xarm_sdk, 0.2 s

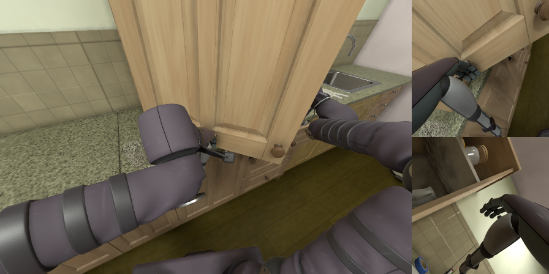R 650 -441 1175, 96 2 -26, 23 44 87, 114, tips 15 -25 137, 21 109 141, 3 109 141, -12 110 136, -28 107 120. L 344 -50 1073, 8 -7 -99, -91 39 -11, 114, tips 15 25 137, 21 -110 140, 4 -109 141, -13 -110 136, -28 -111 118. Camera 55 -12 1423, 75 -9 -65, -12 -99 0
right.set_servo_cartesian([650.0, -441.5, 1175.0, 106.9, 24.9, 98.4])
right.set_gripper_position(850)
right.move_thumb(15.0, -24.7, 137.3)
right.move_index(20.7, 109.5, 140.9)
right.move_middle(3.5, 108.9, 141.0)
right.move_ring(-12.3, 110.1, 136.2)
right.move_little(-27.6, 107.3, 120.1)
left.set_servo_cartesian([344.3, -49.6, 1073.3, -173.9, -2.0, -113.3])
left.set_gripper_position(850)
left.move_thumb(15.1, 24.6, 137.3)
left.move_index(21.1, -109.7, 140.0)
left.move_middle(3.9, -109.1, 140.5)
left.move_ring(-12.5, -110.0, 135.9)
left.move_little(-28.1, -111.1, 118.1)

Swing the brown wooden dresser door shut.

right.set_servo_cartesian([650.3, -441.5, 1174.9, 106.9, 24.9, 98.5])
right.move_thumb(15.3, -25.1, 137.5)
right.move_index(20.8, 109.6, 141.2)
right.move_middle(3.5, 109.1, 141.0)
right.move_ring(-12.8, 110.6, 135.9)
right.move_little(-27.7, 111.1, 117.6)
left.set_servo_cartesian([395.0, -84.2, 1069.8, -172.5, -1.5, -114.6])
left.move_thumb(15.1, 24.4, 137.4)
left.move_index(21.1, -109.2, 140.6)
left.move_middle(4.0, -109.3, 140.5)
